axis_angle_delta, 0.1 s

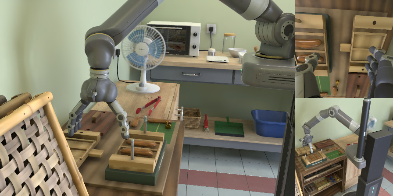R 592 397 116, 2 0 -100, 100 8 2, 148, tips 0 -87 176, 30 85 178, 0 85 178, -30 85 178. Base. Camera 185 1345 545, 24 -92 -30, -96 -26 3

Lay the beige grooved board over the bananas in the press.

position: 6.1 -0.9 -1.0; rotation: 0.39 -0.85 0.34 0.4; gripper: 15.0; thumb: 0.0 -0.2 0.0; index: 0.0 0.1 0.0; middle: 0.0 0.1 0.0; ring: 0.0 0.1 0.0
base: 0.0 0.0 0.0
